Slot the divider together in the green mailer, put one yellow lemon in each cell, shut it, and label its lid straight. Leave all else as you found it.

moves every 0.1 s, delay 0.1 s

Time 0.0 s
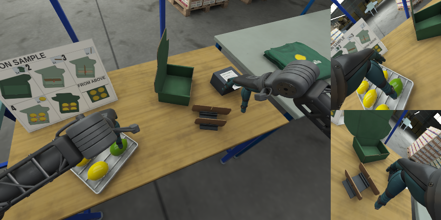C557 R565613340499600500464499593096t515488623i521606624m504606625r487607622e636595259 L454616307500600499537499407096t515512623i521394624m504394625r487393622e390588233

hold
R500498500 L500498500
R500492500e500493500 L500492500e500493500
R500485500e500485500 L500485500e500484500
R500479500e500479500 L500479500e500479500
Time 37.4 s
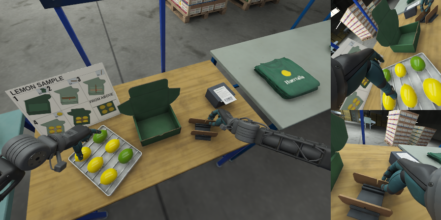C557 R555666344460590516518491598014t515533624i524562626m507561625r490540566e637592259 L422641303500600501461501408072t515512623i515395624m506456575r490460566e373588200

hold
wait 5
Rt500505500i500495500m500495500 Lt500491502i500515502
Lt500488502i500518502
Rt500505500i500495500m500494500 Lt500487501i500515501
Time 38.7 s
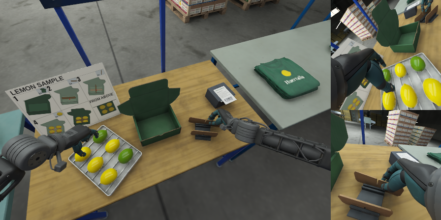C557 R555666344460590516518491598001t515538625i524555626m507554626r490540566e637592259 L422641303500600501461501408043t515495625i515418626m506456575r490460566e373588200

Rt501510496i499496498m499496497r500500498 Lt500491500i500513500
Rt501516494i498495497m499494496r500500497 Lt500491500i500512500
Rt502518493i498493497m499492496 Lt500491500i500507500
Ri498492497r500500497 Lt500489499i500504499
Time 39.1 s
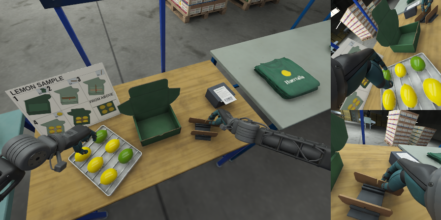C557 R555666344460590516518491598000t515540624i524554625m506553625r490540564e637592259 L422641303500600501461501408021t515482625i515435626m506456574r490460566e373588200

Rm499492496r500500497 Lt500497499i500503499
Lt500495498i501507498m500500499r500500499
Rr500500497 Lt500496500i500499500m499500500r500500501
Lt500497501i500498501m500500501r500500501
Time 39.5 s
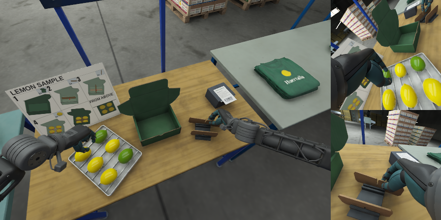C557 R555666344460590516518491598000t515540624i524554625m506553625r490540561e637592259 L422641303500600501461501408013t515475624i516439625m506456574r490460566e373588200

Lt499498501m500500501
Rr500501498 Lt500498500i500502500m500500499r500500499
Lt500498500i499500500m500500499r500500499
Lt500498500
Rr500501499 Li500498500
Li500499500
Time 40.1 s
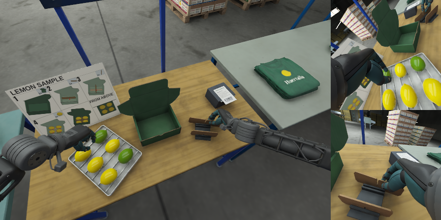C557 R555666344460590516518491598000t515540624i524554625m506553625r490542557e637592259 L422641303500600501461501408008t515470625i515437625m506456574r490460566e373588200

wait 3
R500498500 L502500501500499500500
R500491501 L507501505500496500500
R500482501 L514503510501492499500
R500474500 L524504517502486498500
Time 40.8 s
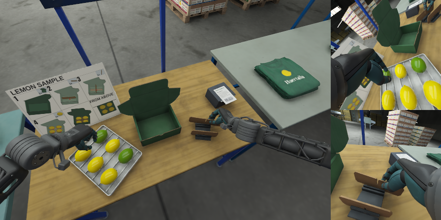C557 R555662344460590516518491598000t515540624i524554625m506553625r490542556e638588260 L425642305501600501466501406008t515470625i515437625m506456574r490460566e375590202

R498467500 L532505522503480498500
R492458501500498500500 L539506527504476497500
R482460501500496500500 L541506529504474497500
R469476500500493500500e495526502 L540506529504475497500e531521540
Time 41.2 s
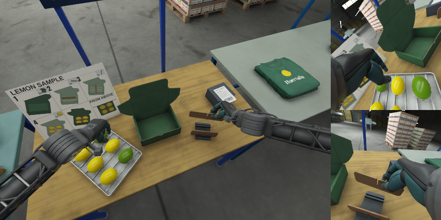C557 R552646344460590515515490598000t515540624i524554625m506553625r490542556e639576263 L440644317503600506499506400008t515470625i515437625m506456574r490460566e383599216

R456491499499490501500e486556503 L537505526504476497500
R447497499499488501500e476561510 L533505523504478498500
R445499501500488500500e470553516 L530505521504480498500
R446501501500488500500 L523504516503486499500
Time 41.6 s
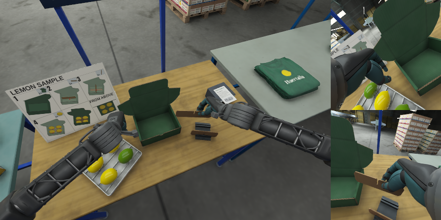C557 R530643344458590508499491600000t515540624i524554625m506553625r490542556e630599267 L455646327504599513532511406008t515470625i515437625m506456574r490460566e398606231

R445503500500488500500 L514502510501491499500
R445505500500488500500 L506501504
R446506500500488500500t501516494r500501499 L501500501501499500500
R449506501499488500500
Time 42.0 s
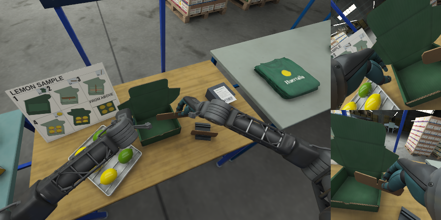C557 R507644344457590500480491598000t515540624i524554625m506553625r490543556e613614276 L459647330503599515540512409008t515470625i515437625m506456574r490460566e403608235

R455505501499490500500e466512517 L500500500500500500500
R467503501500493501500e475506512
R479502500500495501500
R490502499
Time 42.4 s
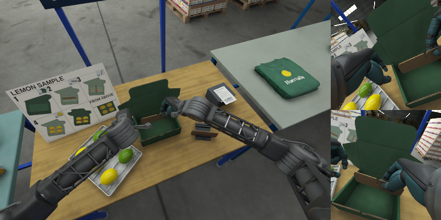C557 R491646343458590493469492595000t515540624i524553625m506553625r490543555e601618281 L459647330503599515540512409008t515470625i515437625m506456574r490460566e403608235

hold
hold
hold
hold
R500507500502498501500 L502504500
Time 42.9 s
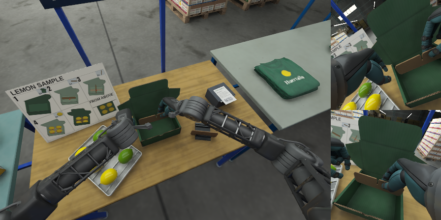C557 R490646343457590493468492594000t515540624i524553625m506553625r490543555e600618281 L459647330503599515540512409008t515470625i515437625m506456574r490460566e403608235

R500516499503496502500 L504509502
R501528499502496502500 L509514503
R501535500 L514518505
R500533500 L517520506
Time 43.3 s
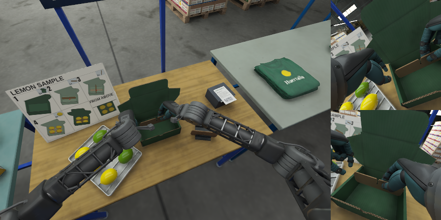C557 R490657343456589494464488593000t515540624i524553625m506553625r490543555e601621278 L463653331503599515540512409008t515470625i515437625m506456574r490460566e407610236

R500527499 L517520507
R501518500 L514521506
R501512500 L510521504
L505518502e506504502
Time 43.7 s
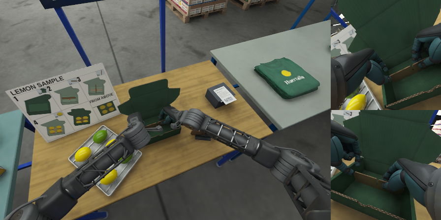C557 R490666343456589494464488593000t515540624i524553625m506553625r490543555e600623276 L469662334503599515540512409008t515470625i515437625m506456574r490460566e413614238

L502515501e503502501
Ri498491496 L501509500
R500501500
hold
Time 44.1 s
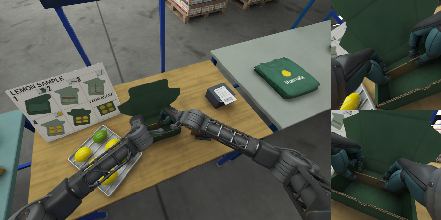C557 R490666343456589494464488593000t515540624i524553625m506553625r490543555e600623276 L469666334503599515540512409008t515470625i515437625m506456574r490460566e414614238

hold
Lt500495500i500505500
L501500499
Lt500495500i501505500
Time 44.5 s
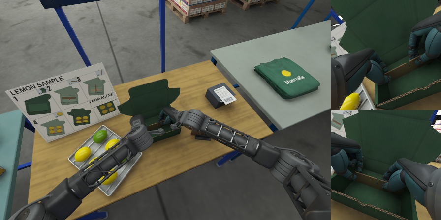C557 R490666343456589494464488593000t515540624i524553625m506553625r490543555e600623276 L469666334503599515540512409003t515466625i516440626m506456574r490460566e414614238

Lt500495500i501506500
Lt500495500
Lt500495500i501506500
Lt500495500i500502500
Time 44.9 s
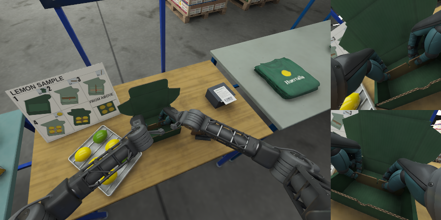C557 R490666343456589494464488593000t515540624i524553625m506553625r490543555e600623276 L469666334503599515540512409000t515461625i516445626m506456574r490460566e414614238

Lt500496498i500506498
Lt501490496i502512495m500500498r500500498
Lt502484493i504518492m500500497r500500497
Rt501512495i498494497m500494497 Lt502483493m500500497r500500497
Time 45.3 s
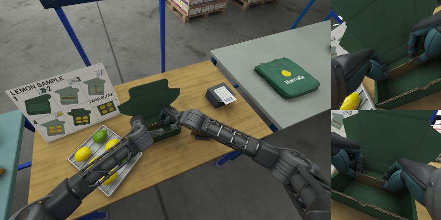C557 R490666343456589494464488593000t515540624i524553625m506553625r490543555e600623276 L469666334503599515540512409000t516460624i521447626m506456572r490460564e414614238

Rt500504499i499498499m500498499 Li499517492m500500497r500500497
Rt501499500i500502500m500501500 Lm500500497r500500497
Rt501498500i501504500m500504500 Lm500500497r500500497
Rt500496500i501505500m500505500 L501499499500500500500t500482493m500500497r500499497
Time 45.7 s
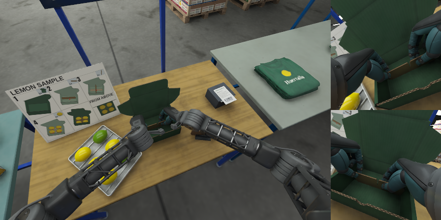C557 R491666343456589494464489593002t515538624i524555625m506554625r490543555e600623276 L469666334503599515540512409000t516460624i521448625m506456568r490460560e414614238

Rt500489500i500511501m500512500r500498504
Rt500488500i500509501r500499505 Lt502483493i499516493m500500497r500499497
Rt500493500m500506501r500499506
Rt500499500m500501500r500499506 Lm500500497r500499498
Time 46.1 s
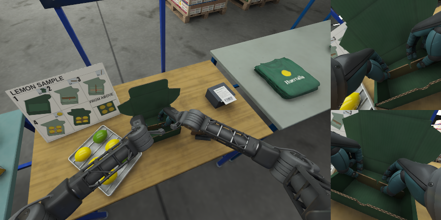C557 R490666343456589494464488593024t515526624i524565625m506565625r490542560e600623276 L470665334503599515540512409000t517459624i522448626m506456565r490458557e414614238

Rr500499505
R500498500 Lt503483494i498517492m500499498r500499499
R500492500t500502500
R500484501
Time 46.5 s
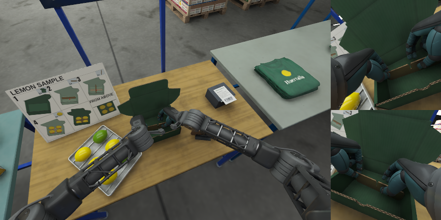C557 R490665343456589494464488593022t515528624i524565626m506565625r490541565e600623276 L470665334503599515540512409000t514460624i516448625m506455563r490457555e414614238

R500475501r500499501 Lt507483493i503515494
R504469500500501499500e508488507
R518470496500504496500
R533476490500508492500 Lt505484494i502517493
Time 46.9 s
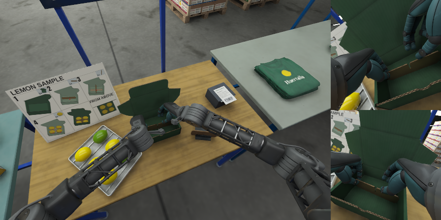C557 R492654343457590495465488593022t515529625i524565626m506565625r490540566e602620278 L469665334503599515540512409000t516459624i518447626m506455562r490457555e414614238

R543486485500512489500 L501501500
R547493483500514488500
R549499484500514487500 Li498518492
R550502484500514486500
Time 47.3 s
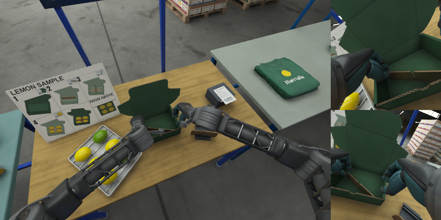C557 R511649337471596502481492598022t515529625i524565626m506565625r490540566e613614275 L470666334503599515540512409000t516458624i523448626m506455562r490457555e414614238

R549506484500514486500 Lt506484494
R548509485500513487500 Lt508483493i503516493
R545511487500512488500
R540511489500511490500
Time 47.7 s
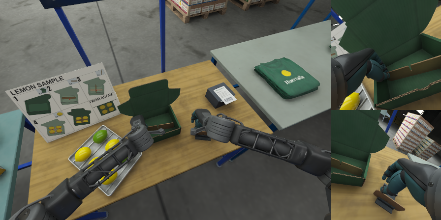C557 R535652331492599506502494600022t515529625i524565626m506565625r490540566e625605269 L470666334503599515540512409000t514459624i516447626m506455562r490457555e414614238

R529508492500508492500
R518505495500505495500
R508502498
R503501499500501499500
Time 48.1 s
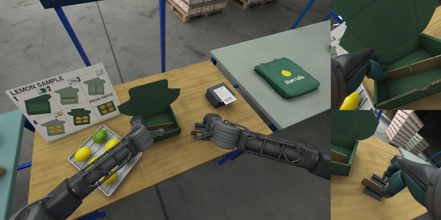C557 R545655328500600507510493599022t515529625i524565626m506565625r490540566e628602267 L470666334503599515540512409000t515459624i517447626m506455562r490457555e414614238

hold
hold
R500506500t500501500i500499500
R501512500t501506499i499497500m500498500r500500499
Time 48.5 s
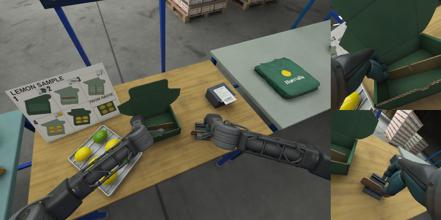C557 R545655328501600507511493599022t515529625i524565626m506565625r490540566e628602267 L470666334503599515540512409000t515459624i517447626m506455562r490457555e414614238

R501516500t500503500i500497500r500501500
R500516501t500506498i499497499m500497499r500500499
R500515500t500499500i500499500m500501500r500500501e498503500
R500512500m500500501 Lt509484493
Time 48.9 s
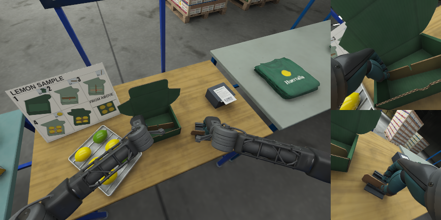C557 R545663328501600507511493599013t515534623i523562625m506563624r490540566e627605266 L470666334503599515540512409000t515459624i517447626m506455562r490457555e414614238

R500506500t500497501m500500501
R500502500
hold
Rr500500499
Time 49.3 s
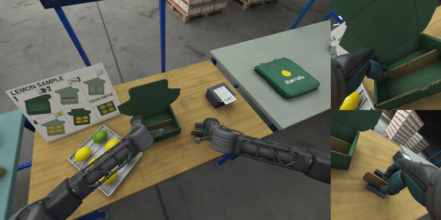C557 R545664328501600507511493599016t515531624i524562626m506563625r490540567e627605266 L470666334503599515540512409000t516459624i517447626m506455562r490457555e414614238

Rt500505500i500494500m500495500
hold
Rt500505500i500494500m500495500
Rt500504500i500494500m500494500
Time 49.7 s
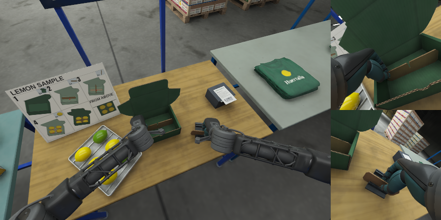C557 R545664328501600507511493599008t515535624i524557626m506558626r490540566e627605266 L470666334503599515540512409000t516459624i517447626m506455562r490457555e414614238

Rt500504500i500494500m500495500
Rt500504500m500494499
Rt500501500i500497499m500499499
Rt500507498i499494498m500497498
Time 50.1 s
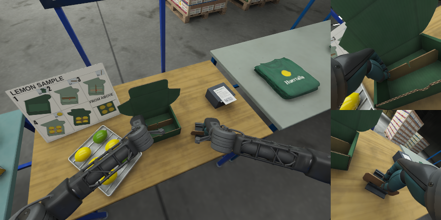C557 R545664328501600507511493599000t515538625i524553627m506553626r490540566e627605266 L470666334503599515540512409000t516459624i517447626m506455562r490457555e414614238

Rt501513495i498492497m500494497r500500497
Rt502518493i497490496m499492496 Lt506484494
Rt502517493r500500497
Rt502517493i497489496m499492496r500500497
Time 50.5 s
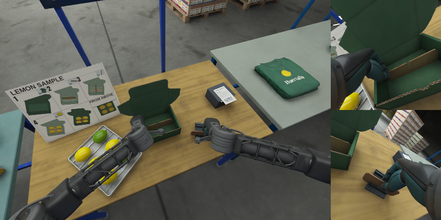C557 R545664328501600507511493599000t515539624i524552626m506553625r490540563e627605266 L470666334503599515540512409000t516460624i517447625m506455562r490457555e414614238

R500499500
R500493500r500500497 L500500500500498500500
R500485500 L499500500501497500500
R500476500m500493497r500501497 L499500500501496500500
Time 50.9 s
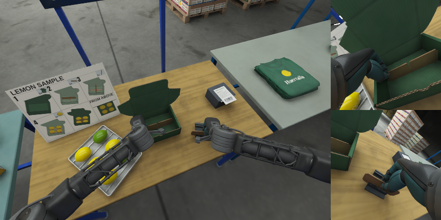C557 R545662328501600507511493599000t515539624i525551626m506552625r490540560e627605266 L470666334503599515542512410000t516460624i517447625m506455562r490457555e415615238

R498468500500499500500 L499500499501496500500
R495461501500496500500 L500500499501496500500
R490459502500491500500r500501499 L500500500501496501500
R482471504500483500500 L500500500500496501500
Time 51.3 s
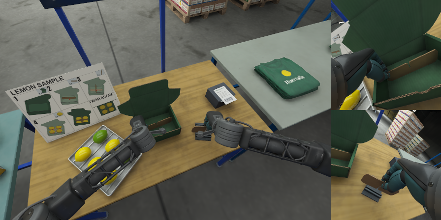C557 R543646329500600507504493600000t515539624i525551626m507553625r490541557e629599269 L469666334501599517548514413000t516460624i517447625m506455562r490457555e416616238

R475487506499475500500 L500500500500496500500
R471496506499472500500m499492496r500501499 L499500500501496500500
R471498506499472501500 L499500500501496501500
R472499506500472501500 L499500500501496501500
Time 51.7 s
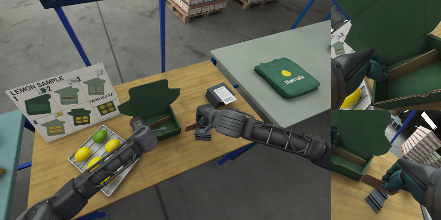C557 R531642331498600506465494594000t515539624i525551626m506553625r490543556e627599272 L469666334500598518553515416000t516460624i517447625m506455562r490457555e418616239

R472500507500472501500e490502511 L499500500501497500500
R471501506500472501500
R471501507500472501500
R472503506500472500500
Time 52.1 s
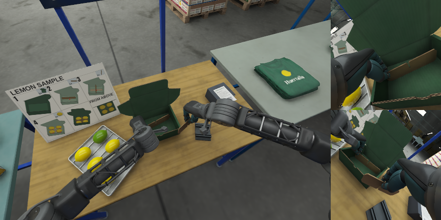C557 R518642333495600505430493571000t515539624i525551626m506553625r490543556e622601277 L469666334499598519555516418000t516460624i517447625m506455562r490457555e418617239

R472504507500472500500
R472506507499472501500
R472506507499472501500 L500500500
R471506506500472500500
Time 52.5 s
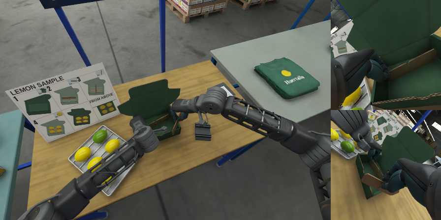C557 R508644336494600502409493541000t515539624i525551626m506553625r490543556e614604282 L469666334499598519555516418000t516460624i517447625m506455562r490457555e418617239

R471506506501472500500t503518493
R471507506500472500500
R472507507500472500500
R473506507500473500500
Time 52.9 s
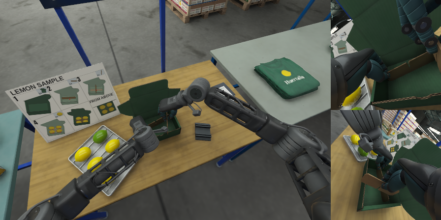C557 R493647338494600499400494495000t515539624i525551626m506553625r490543556e594609292 L469666334499598519555516418000t516460624i517447625m506455562r490457555e418617239

R474505507501475501500
R480504504501481501500
R487503502500488500500
R495502501500494500500
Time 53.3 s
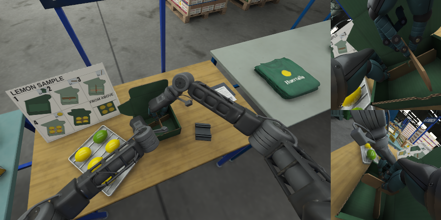C557 R484649340493600497406493466000t515539624i525551626m506553625r490543556e580608297 L469666334499598519555516418000t516460624i517447625m506455562r490457555e418617239

R499501501
hold
hold
Rt504518493 L500500500500502500500
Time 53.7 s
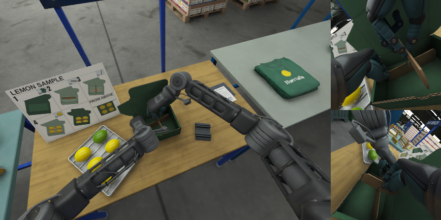C557 R484649340493600497407493465000t515539624i525551626m506553625r490543556e579608297 L469666334499598519555516418000t516460624i517447625m506455562r490457555e418617239

R499500500500501500500 L500500500499504500500
R499501500500502501500 L499500500499505500500
R499501500500503501500 L499500500500506500500
R499501500500503501500 L500500499500506500500t505483493
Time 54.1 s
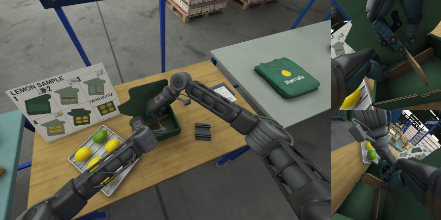C557 R484649340492600498406492467000t516539624i525551626m506553625r490543556e579609297 L469666334501598518549515414000t516460624i517447625m506455562r490457555e416616238

R498501500500502502500 L500500499499506500500
R498500500500502502500 L499500500499505499500
R499500500500502501500 L499499501500505499500
R499500500500502501500 L500499500500505500500
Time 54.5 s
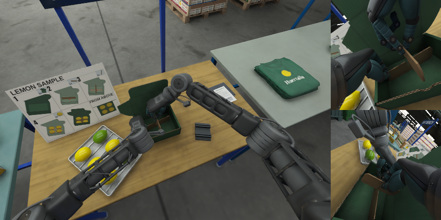C557 R483650340490599498405490470000t516539624i525551626m506553625r490543556e580610296 L469666333503598517542514410000t516460624i517447625m506455562r490457555e414616237

L499500500499505500500
hold
L500500500500501500500
hold
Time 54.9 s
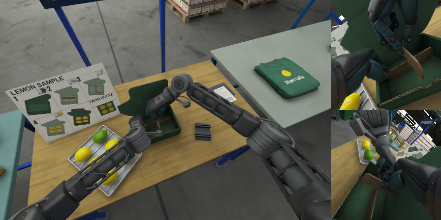C557 R483650340489599498405489471000t516539624i525551626m506553625r490543556e580610296 L468665333503599516538514408000t516460624i517447625m506455562r490457555e413615237

hold
R499501501500498501500 L500500500
R498502502501496501500
R498503503501495500500
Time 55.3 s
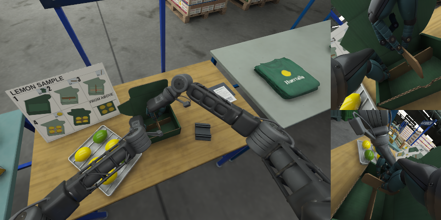C557 R482650341488599498406488469000t516539624i525551626m506553625r490543556e579610296 L468666333503599516538514408000t516460624i517447625m506455562r490457555e413615237

R499504503500496500500
R499505502
R500506500 Lt504484494
R500507499
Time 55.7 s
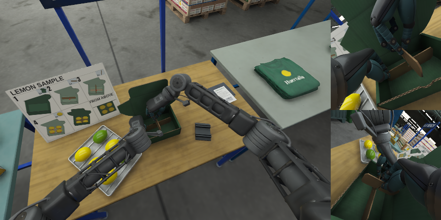C557 R482652341489599498407488465000t516539624i525551626m506553625r490543556e577610296 L468666333503599516538514408000t516460624i517447625m506455562r490457555e413615237

R500507500
R500508500501501500500
R501510499
R502511498500502500500e504501499
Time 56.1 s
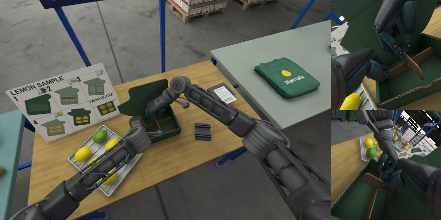C557 R482655341488599498407489466000t516539624i525551626m506553625r490543556e577611296 L468666333503599516538514408000t516460624i517447625m506455562r490457555e413615237

R501511499
R501510500500502500500
R500509499
R500505499500501500500
